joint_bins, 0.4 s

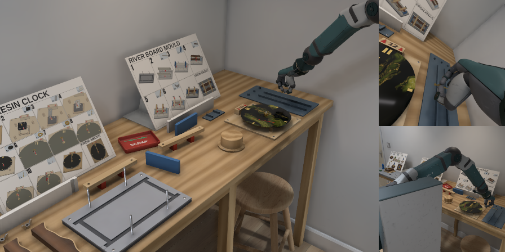R joints 99 57 80 2 0, -34 -694 929, -1 -6 -100, -15 -99 6, 0, tips 18 35 106, 19 55 108, 7 43 69. Torso joints 729. Base. Camera 1259 442 1682, -51 -72 -48, -81 58 0

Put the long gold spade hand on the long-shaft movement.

106 115 156 114 128 1 128 128 128 128 128 128 128 128 128 128 128 128 128
